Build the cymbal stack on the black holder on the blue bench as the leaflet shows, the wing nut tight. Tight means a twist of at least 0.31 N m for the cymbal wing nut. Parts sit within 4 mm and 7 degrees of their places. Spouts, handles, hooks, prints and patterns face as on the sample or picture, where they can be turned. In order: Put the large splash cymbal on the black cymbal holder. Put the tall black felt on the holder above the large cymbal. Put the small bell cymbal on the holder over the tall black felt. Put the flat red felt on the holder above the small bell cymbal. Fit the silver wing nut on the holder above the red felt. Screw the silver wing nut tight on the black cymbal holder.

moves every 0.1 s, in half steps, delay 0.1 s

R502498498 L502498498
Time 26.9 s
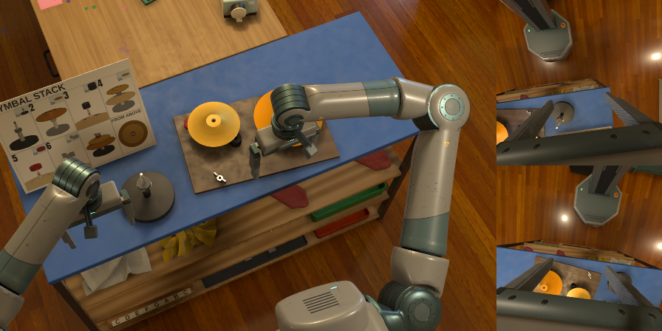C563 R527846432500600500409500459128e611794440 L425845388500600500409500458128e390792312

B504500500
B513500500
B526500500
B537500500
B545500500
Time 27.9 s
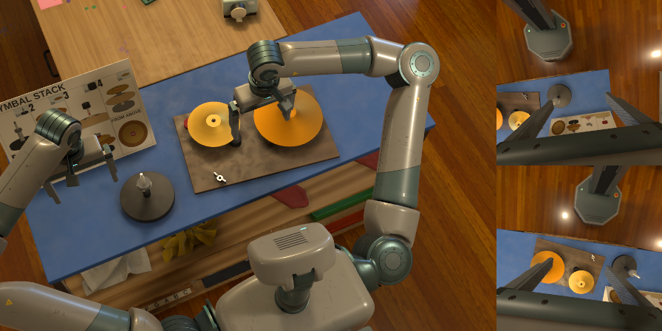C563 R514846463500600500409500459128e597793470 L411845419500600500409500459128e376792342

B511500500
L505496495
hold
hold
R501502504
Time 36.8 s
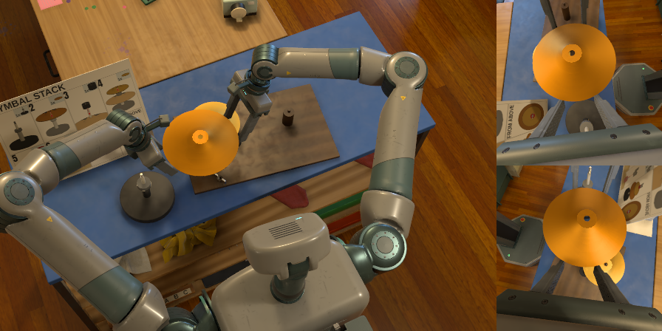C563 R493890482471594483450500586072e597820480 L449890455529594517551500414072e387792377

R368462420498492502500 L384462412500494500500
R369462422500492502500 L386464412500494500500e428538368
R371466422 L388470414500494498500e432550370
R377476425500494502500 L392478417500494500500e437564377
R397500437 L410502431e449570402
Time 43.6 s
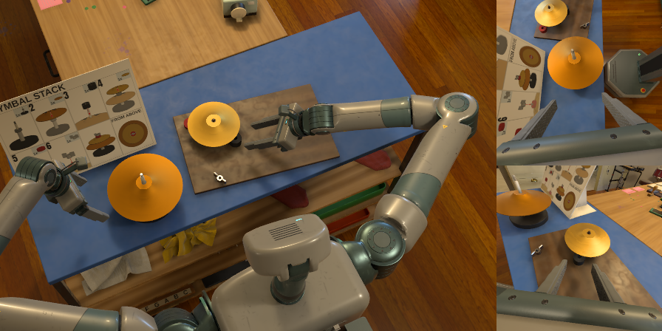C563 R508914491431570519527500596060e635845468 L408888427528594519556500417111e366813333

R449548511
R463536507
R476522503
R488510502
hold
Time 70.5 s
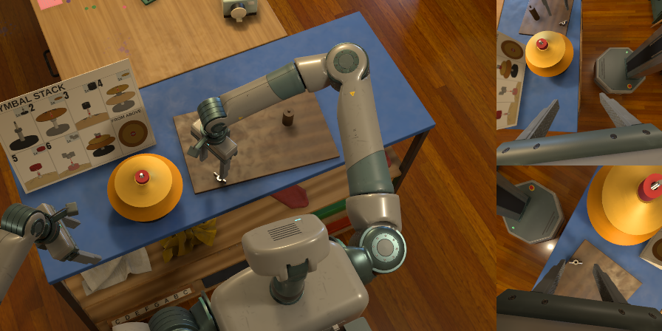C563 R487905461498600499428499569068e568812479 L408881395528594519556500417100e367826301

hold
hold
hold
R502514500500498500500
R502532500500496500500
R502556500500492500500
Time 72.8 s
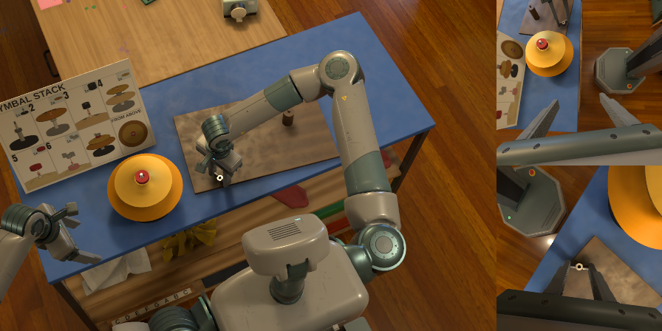C563 R489921461500600500423500564044e565821481 L408881396528594519556500417100e367826301

R496404497500474500500
R470390490500464500500
R441388482500458500500
R410402474500454500500e420454472
R389416466500454500500
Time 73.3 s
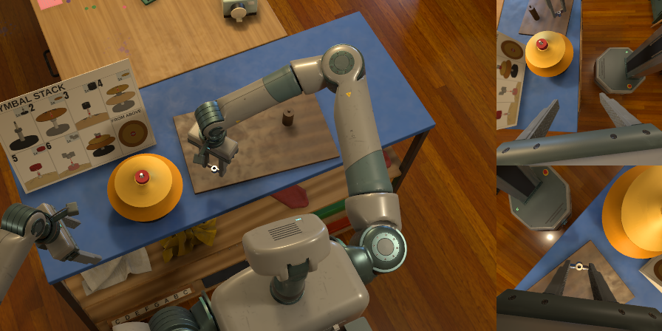C563 R481902459500600500411500545044e561811478 L408880395528594519556500417100e367826301

R376428462500454500500
R372436460500454500500
R370438461500452500500
R370442461500452502500
R372444462500454502500e384496443
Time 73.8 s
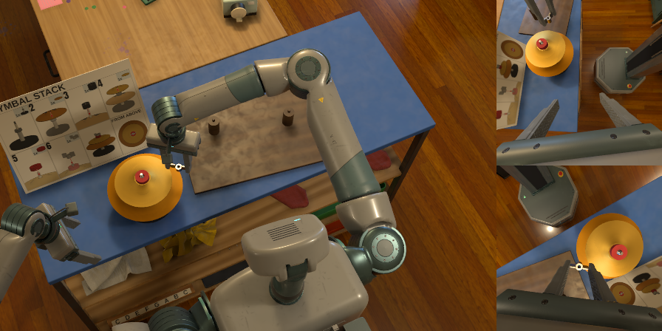C563 R456890453501600500401501515044e538808470 L408881395528594519556500417100e367826301

R380452463500458502500e389500440
R405472470500468502500e411506449
R432492477500478502500
R462504489500488502500
R483504494
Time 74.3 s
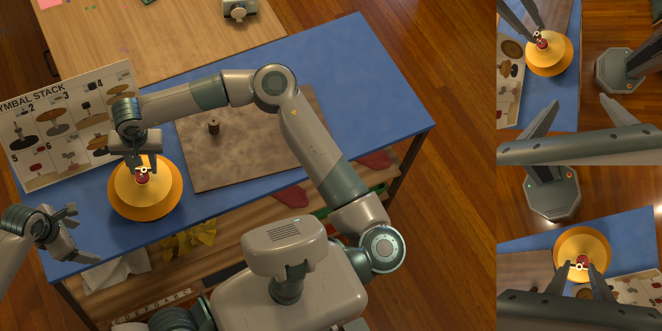C563 R438885447501600500400501494044e521809462 L408881395528594519556500417100e367826301

hold
hold
hold
R504502497
R504506497
R504510497
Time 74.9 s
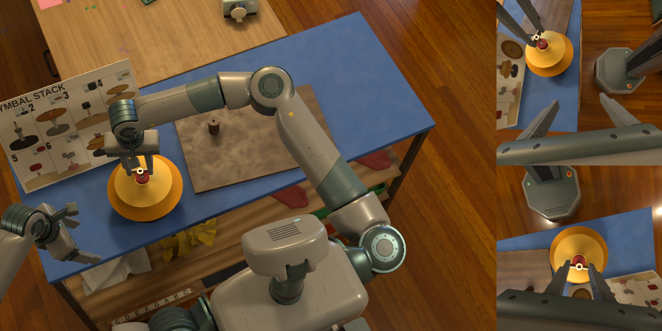C563 R437885447500600500400500493044e521810461 L408881395528594519556500417100e367826301

R504512497
R504512497
R504510497500506500500
R502506500500544500500
R502502498500588500500
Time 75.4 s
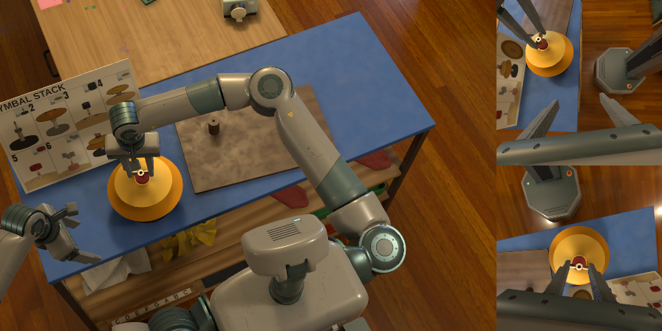C563 R437888447500600500400500495044e521811462 L408881396528594519556500417100e367826301

R502502498500626500500
R502502498500644500500e494472485
R502502498500650500500
R502502498500652500500
R504502497500652500500
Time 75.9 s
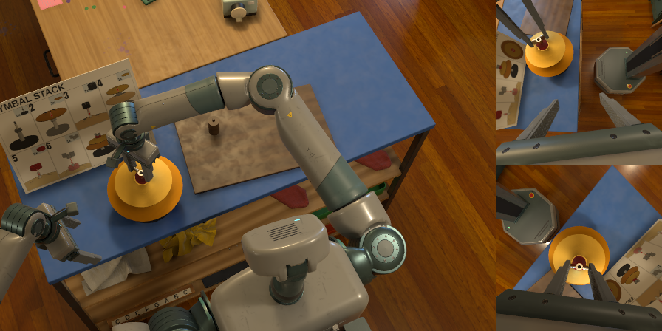C563 R437888447500600500429500570044e520805459 L408881395528594519556500417100e367826301

R504502497500652500500
R504502497500652500500e489464477
R504502497500644500500
R504502497500608500500
hold
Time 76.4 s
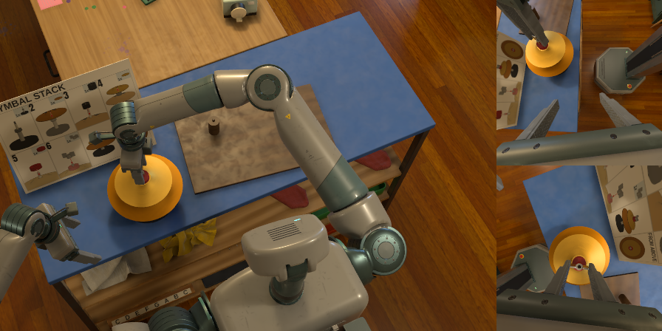C563 R437888447500600500521500598044e519798456 L408880395528594519556500417100e367826301

hold
hold
hold
hold
R504500497500500500510
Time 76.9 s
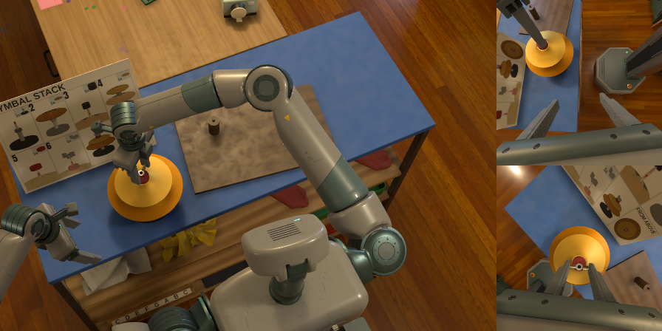C563 R437888447500600500539500592044e519797455 L408881395528594519556500417100e367826301

R506498497500498500500
R525492493500486500500
R542484482500474500500
R545486460500462500500
R535490441500456500500
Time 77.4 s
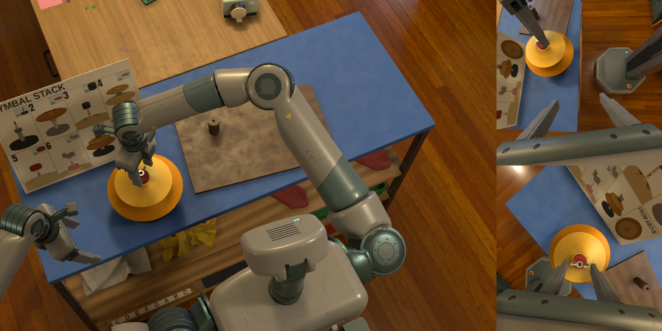C563 R440887446500600500531500595054e523795456 L408881395529594519556500417100e367826301

R509496434500454500500
R486498437500454500500
R466500454500454500500
R454500474500454500500
R453498496500454500500
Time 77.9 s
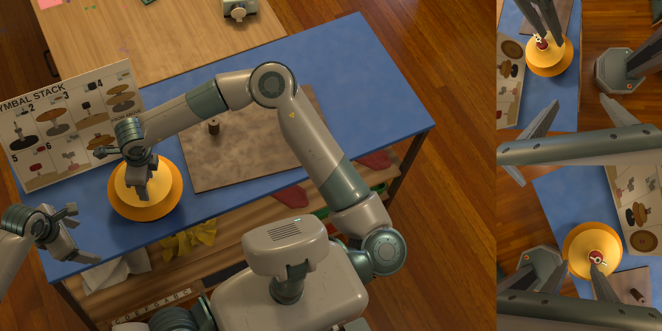C563 R440886435500600500501500600054e519796454 L408881395528594519556500417100e367826301

R457498514500454500500
R474498532500454500500
R496500543500454500500
R525500551500456502500
R547498552500456502500
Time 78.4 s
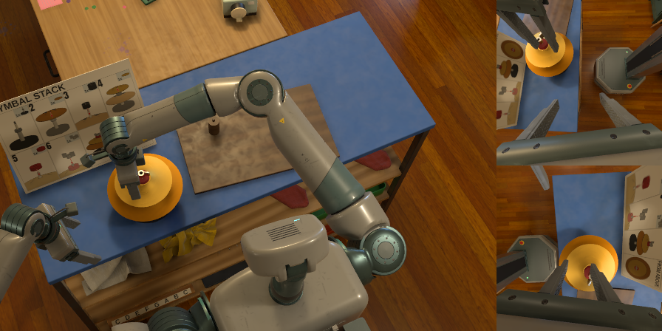C563 R433887438501600500473500596054e515801454 L408881395528594519556500417100e367826301

R566498542500454502500
R574498527500454500500
R571498505500454500500e550492530
R558498484500454498500e535492518
R534498467500454498500e515496506
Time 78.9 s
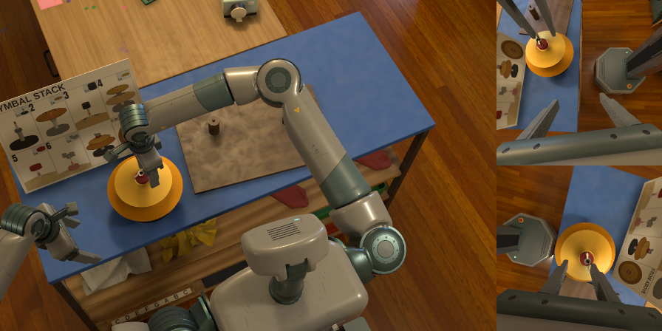C563 R445887445499600500442500582055e528801463 L408881396528594519556500417100e367826301

R512498454500454498500
R490498453500456500500
R472500457500456500500
R460500475500454500500
R457500498500454500500
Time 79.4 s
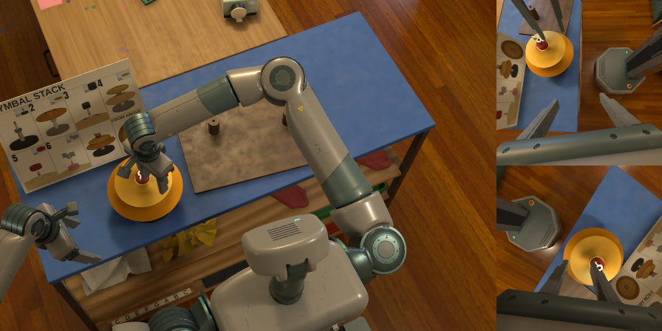C563 R445887438500600500421500561054e524802461 L408880396528594519556500417100e367826301

R467500527500454500500
R478498549498454500500
R497498567500454502500
R514498575500454502500
R533498568500454502500
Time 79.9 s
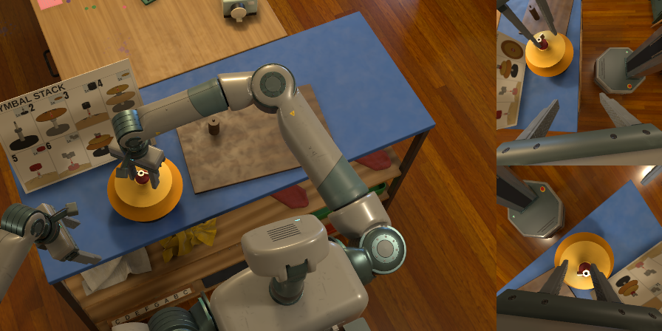C563 R440887444500600500406500533054e523808462 L408881395528594519556500417100e367826301

R546498555500456500500
R552498527502456500500
R549498502502456500500
R541500474502454500500
R527498456500454500500
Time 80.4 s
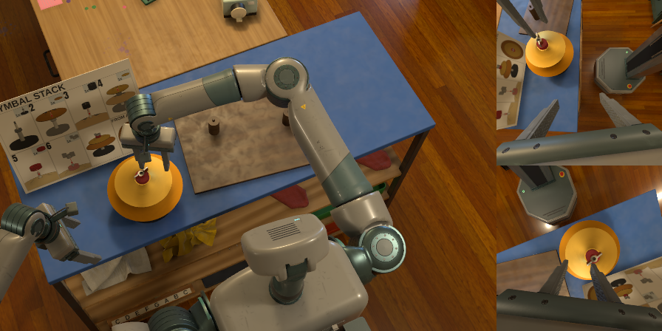C563 R448887452500600500400500503054e532809468 L408881396528594519556500417100e367826301

R507498449500454500500
R490498451500454498500
R472500467500454498500e457510479
R458500489500454498500e457516479
R452500516498454500500e457520481
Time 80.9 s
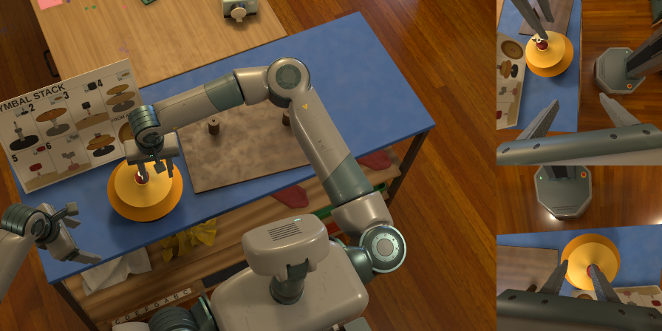C563 R447887444500600501404501472054e528810466 L408880395528594519556500417100e367826301

R451498539498454500500
R459498560500454502500
R473498570500454502500
R495500567502454502500
R513500555500454502500
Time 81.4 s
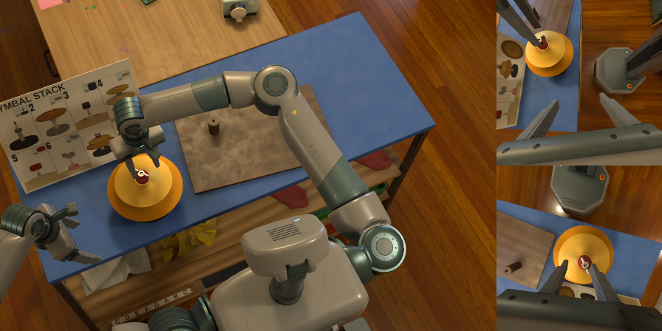C563 R439887453501600499417500444054e523815465 L408881395528594519556500417100e367826301

R533498534502456502500
R546498512502456500500
R551498487502454500500
R544498470500454500500
R527498458500454500500
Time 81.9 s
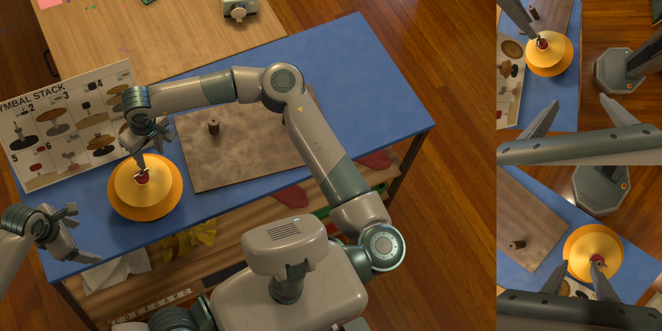C563 R444887457500600500438500422054e530815469 L408881396528594519556500417100e367826301

R504498453500454500500
R477498461500454500500
R454500470500454498500
R436498488498454498500
R428498505498456500500
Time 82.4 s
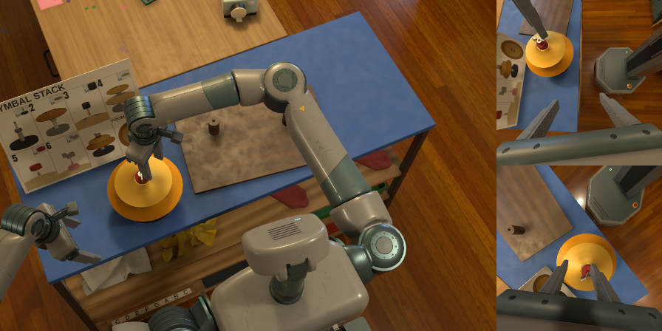C563 R443887450500600500465501406054e525817466 L408881396528594519556500417100e367826301

R435498525500468502500
R456500532500482502500
R494500499
R527498460 L504498499
R535498447
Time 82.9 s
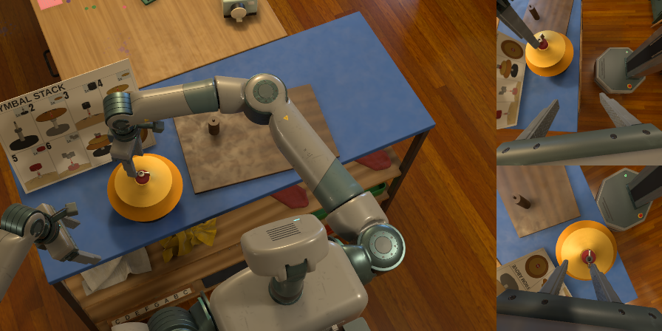C563 R433888453501600499482500402054e519819463 L408881395528594519556500417100e367826301

hold
hold
hold
hold
hold
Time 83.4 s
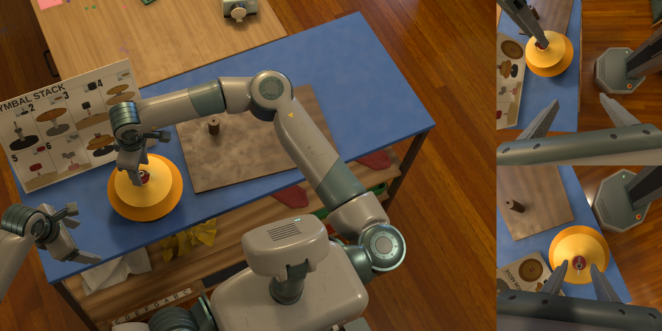C563 R437888447500600500482500402054e520818464 L408881395528594519556500417100e367826301

R504496499500490500465
R504498499500482500460
R504498499500482500460
R504498499500488500482
hold
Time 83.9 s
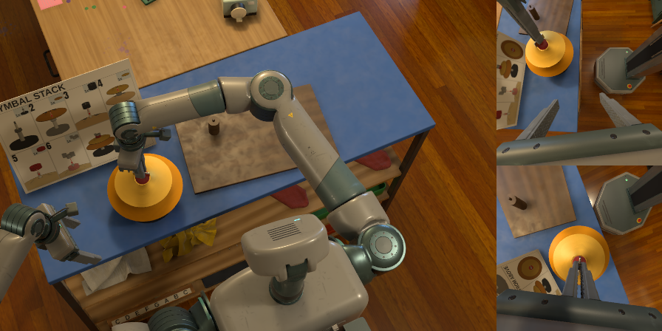C563 R437888447500600500489500401004e521819464 L408881395528594519556500417100e367826301

R504498499500506502500e496492497
R504498499500546502500e497488496
R504498499500592500500
R504498499500628500500
R504498499500646500500
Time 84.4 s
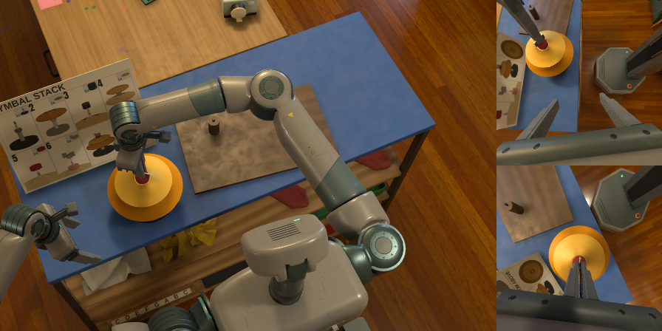C563 R437888447500600500464500407004e521816463 L408881395528594519556500417100e367826301

R504498499500652500500
R504498499502654500500
R504498499502656500500e492472487
R504498499502656500500
R504498499500656500500
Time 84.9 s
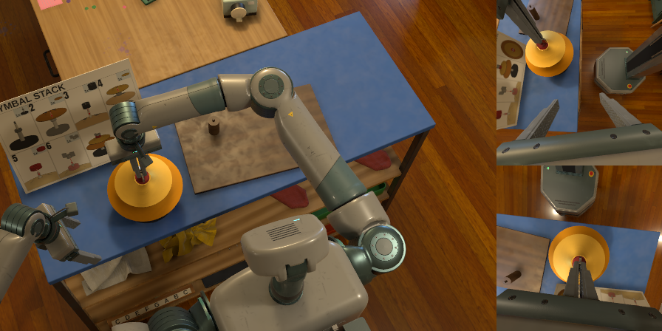C563 R437888447500600500402500482004e521812462 L408881395528594519556500417100e367826301

R504498499500654500500
R504498499500654500500e492468483
R504498499500654500500
R504498499500656500500
R504496499500648500500
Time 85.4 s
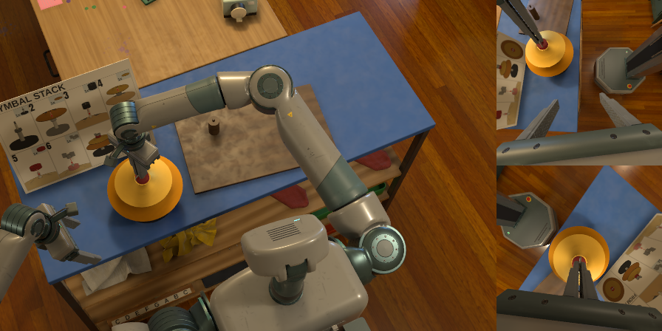C563 R437888447500600500435500576004e521805460 L408881395528594519556500417100e367826301

R504496499500610500500
hold
hold
hold
hold
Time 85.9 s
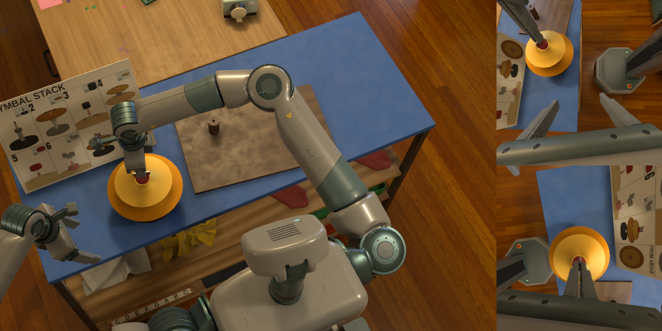C563 R437888447500600500485500599004e520802458 L408881396528594519556500417100e367826301

hold
R504506499500522500506
R504512497500542500500
R504514497500580500500
R504514497500608498500e485480480
R504514497500628498500
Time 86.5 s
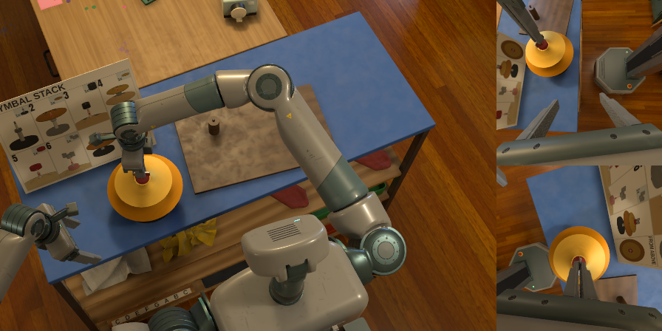C563 R437888447499600500511500599004e520800457 L408880395528594519556500417100e367826301

R504514497500640498500
R504514497500644498500
R504514497500646498500
R504514497500646498500
R504514497500646498500
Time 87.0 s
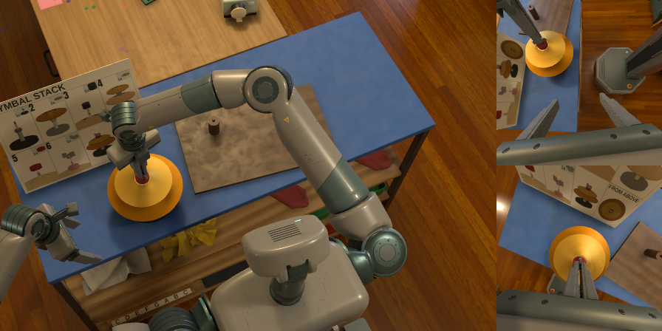C563 R437888447499600500586500551004e518793451 L408881395528594519556500417100e367826301

R504514497500646498500e476466457
R504512497500638500500
R504512497500606500506
R502510500500570500506
R502510500500538500506
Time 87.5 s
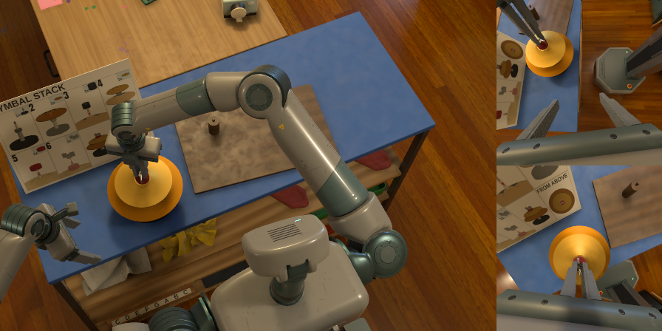C563 R437888447500600500596500471012e515786445 L408881395528594519556500417100e367826301

R502510500500520500506
R502510500500514500506
R502510500500510500506
hold
hold
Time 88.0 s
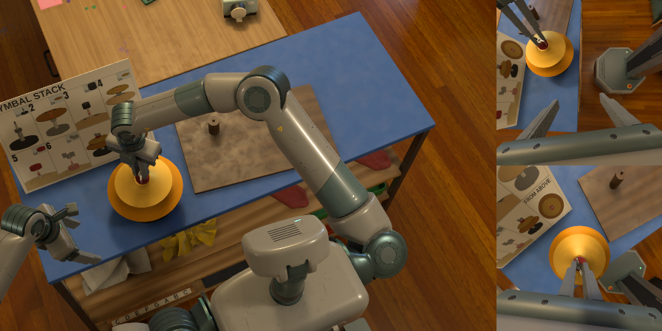C563 R437888447500600500593500463015e515786445 L408881395528594519556500417100e367826301

R502504498
R502500498500508500540e499510504
R504498497500508500540e499510506
R504494497500504500511
hold
R504494497
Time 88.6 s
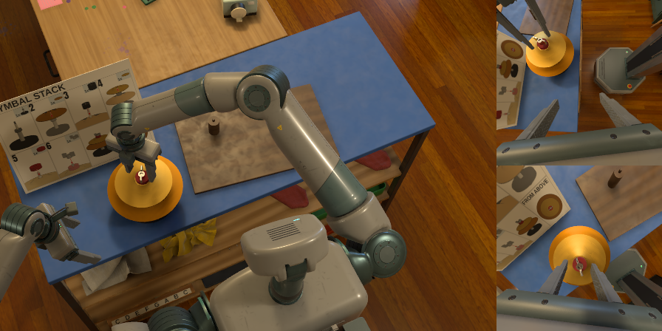C563 R437888447500600500592500460056e516786445 L408881396528594519556500417100e367826301

R502486500
R502474500e505504507
R502450500e511500511
R504430499e515492508
R504416499
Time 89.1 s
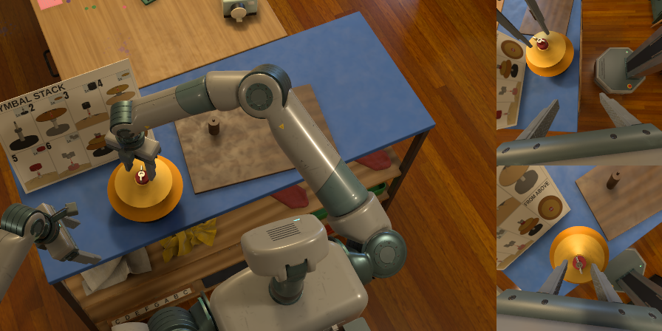C563 R437884447500600500592500460056e518785446 L408881395528594519556500417100e367826301

R504412497
R502424498
R502442498
R502464500
hold
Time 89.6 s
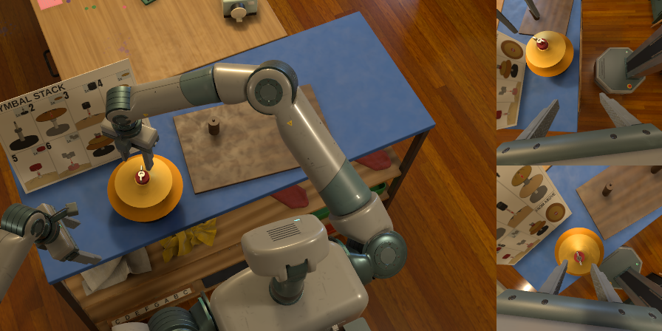C563 R437870447500600500592500460056e520781445 L408881395528594519556500417100e367826301

hold
hold
hold
hold
hold
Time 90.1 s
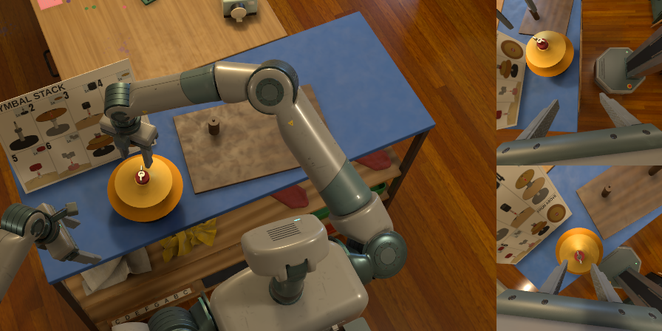C563 R437868447500600500592500460056e520780445 L408881395528594519556500417100e367826301

hold
hold
hold
hold
hold
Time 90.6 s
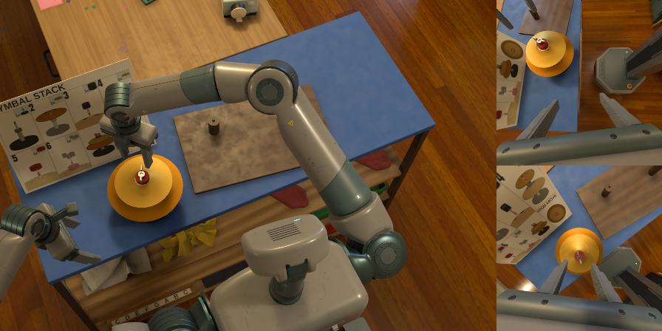C563 R437868447500600500592500460056e520780445 L408881395528594519556500417100e367826301

done
